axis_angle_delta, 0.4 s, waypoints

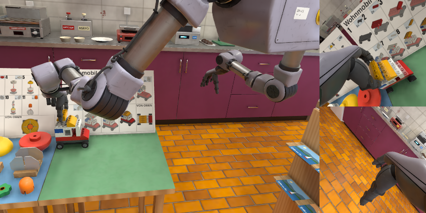R 491 -317 148, 0 0 -100, 100 0 0, 96, tips 15 -12 123, 26 105 124, 5 106 125, -16 106 122, -40 102 103. L 502 464 140, 0 0 -100, -94 33 0, 57, tips 14 -12 124, 24 -84 125, 5 -84 125, -12 -43 55, -28 -40 51. Base. Camera -393 584 597, 76 -49 -43, -52 -85 7

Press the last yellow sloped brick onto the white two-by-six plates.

right position: 0.0 0.0 0.0
left position: 0.0 0.2 -0.9; rotation: -0.04 -1.00 0.01 0.5; gripper: 4.2; thumb: 0.4 -4.0 -1.1; index: -0.2 2.1 -0.3; middle: 0.0 2.2 -0.5; ring: 0.0 0.0 0.0; little: 0.0 0.0 0.0
